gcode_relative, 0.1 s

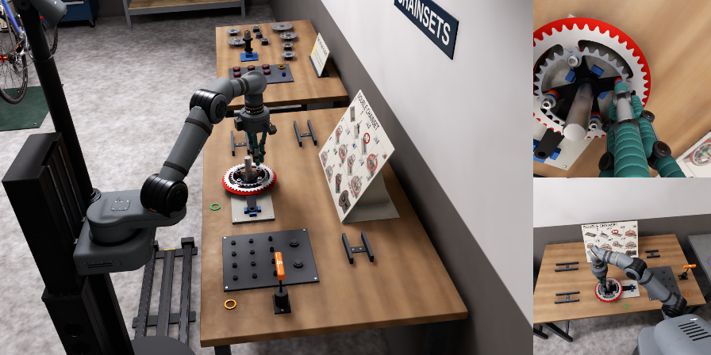R 492 380 82, 0 0 -100, 19 98 0, 12. Base. Camera 455 -1170 1070, 3 82 -57, 100 -8 -5

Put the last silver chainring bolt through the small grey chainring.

G91 G1 X-0.1 Y0.0 Z-2.8 A0.0 B0.0 C0.0 S8.5
